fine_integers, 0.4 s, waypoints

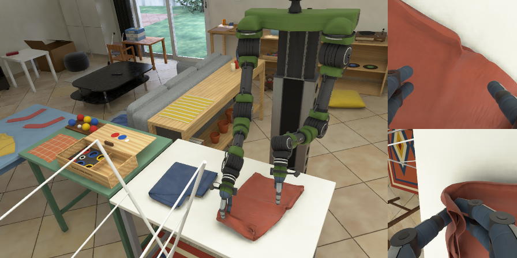R 821 -22 849, 46 8 -88, -87 -15 -47, 0, tips 0 -5 145, 12 10 148, -12 11 148. L 602 147 866, 10 3 -99, 95 29 10, 95, tips 0 55 147, 12 -57 148, -12 -58 148. Base. Camera 1599 426 1852, -69 -50 -52, -53 84 -9
82090,-2174,84904,-20915,17692,-4388,0,0,-485,14519,1152,1013,14796,-1151,1071,14760,60236,14705,86613,18356,24690,1216,9505,0,5460,14750,1152,-5749,14817,-1151,-5762,14837,0,0,0

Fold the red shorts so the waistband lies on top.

82118,-2173,84900,-20907,17688,-4387,0,0,2578,12475,1152,-1695,13329,-1152,-1536,13368,66441,16184,89993,17985,23502,3181,9657,0,5603,14565,1152,-5607,14638,-1152,-5692,14665,4,1,0
